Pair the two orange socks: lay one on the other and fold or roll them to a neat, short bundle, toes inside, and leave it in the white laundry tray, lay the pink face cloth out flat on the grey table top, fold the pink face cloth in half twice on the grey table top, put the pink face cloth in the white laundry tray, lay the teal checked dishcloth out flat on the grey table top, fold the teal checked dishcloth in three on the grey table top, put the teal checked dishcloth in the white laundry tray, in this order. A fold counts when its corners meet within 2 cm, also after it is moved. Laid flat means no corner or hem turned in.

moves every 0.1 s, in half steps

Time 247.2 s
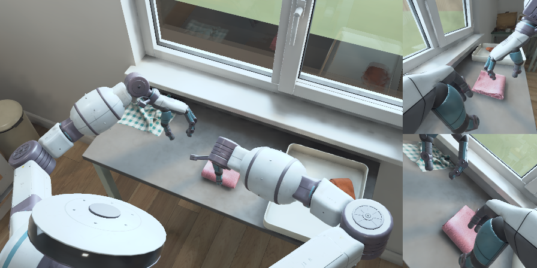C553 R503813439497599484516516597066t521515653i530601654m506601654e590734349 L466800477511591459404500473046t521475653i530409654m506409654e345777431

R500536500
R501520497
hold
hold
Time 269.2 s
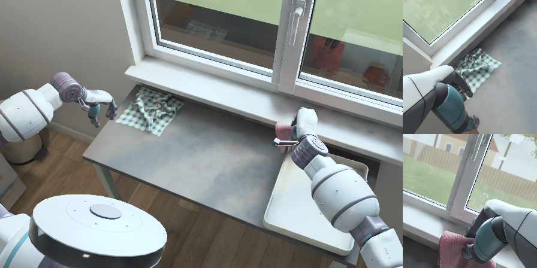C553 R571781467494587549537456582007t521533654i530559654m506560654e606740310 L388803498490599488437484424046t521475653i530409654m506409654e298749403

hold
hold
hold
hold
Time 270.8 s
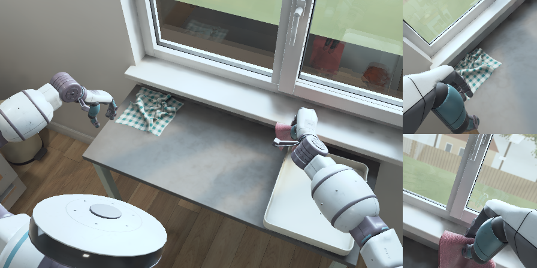C553 R571781467494587549537456582007t521533654i530559654m506560654e606740310 L388803498490599488437484424046t521475653i530409654m506409654e298749403

hold
hold
hold
hold
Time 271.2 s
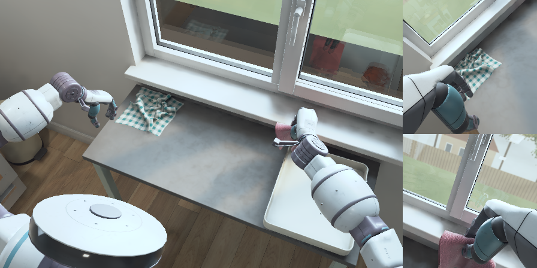C553 R571781467494587549537456582007t521533654i530559654m506560654e606740310 L388803498490599488437484424046t521475653i530409654m506409654e298749403

hold
hold
hold
hold
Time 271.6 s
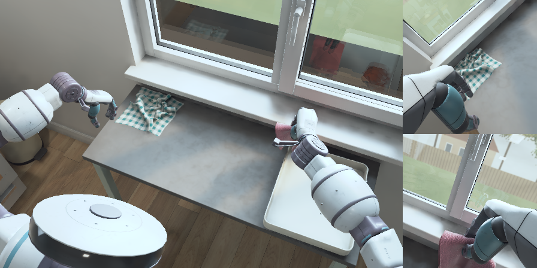C553 R571781467494587549537456582007t521533654i530559654m506560654e606740310 L388803498490599488437484424046t521475653i530409654m506409654e298749403

hold
hold
hold
hold
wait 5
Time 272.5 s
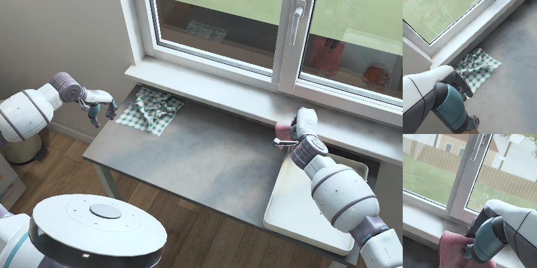C553 R571781467494587549537456582007t521533654i530559654m506560654e606740310 L388803498490599488437484424046t521475653i530409654m506409654e298749403

R519500494498500501500
R538502487
R553502482498502501500e505486473
R555504481496502502500
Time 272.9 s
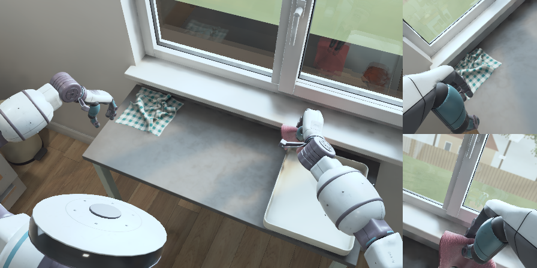C553 R577782465493587548537457582007t521533654i530559654m506560654e606739306 L388803498490599488437484424046t521475653i530409654m506409654e298749403

R556500483
R556504483
R554510484498500501500
R550516484
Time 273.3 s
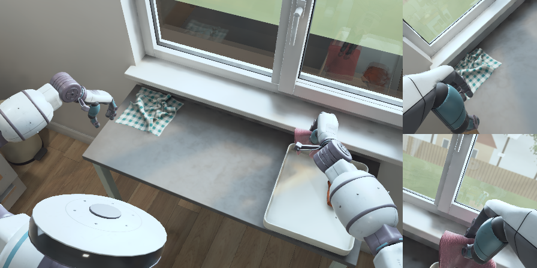C553 R588783462493588547538459583007t521533654i530559654m506560654e607738301 L388803498490599488437484424046t521475653i530409654m506409654e298749403

R541524488498500501500e501498488
R530534493e500502496
R521538497
R514542496
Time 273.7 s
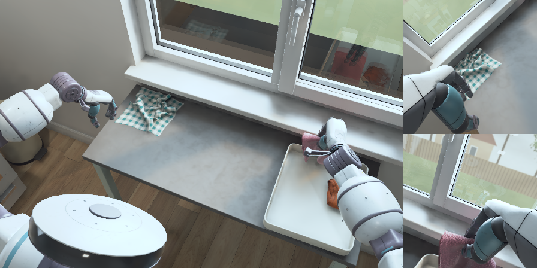C553 R595789460493588546538460583007t521533654i530559654m506560654e607738299 L388803498490599488437484424046t521475653i530409654m506409654e298749403

R505536487502500499500
R496532476504500498500
R487524466505500498500
R483520462505500498500
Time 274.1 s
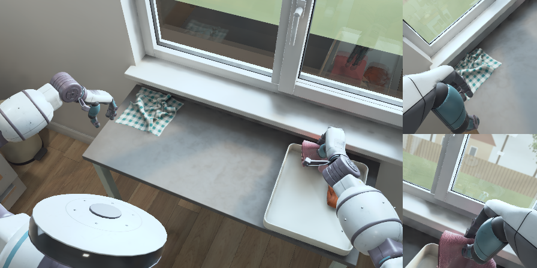C553 R595795456493587548537457582007t521533654i530559654m506560654e607743295 L388803498490599488437484424046t521475653i530409654m506409654e298749403

R480518461505500498500
R479520463507500497500
R477522464507500497500
R475526465507500497500e498520466
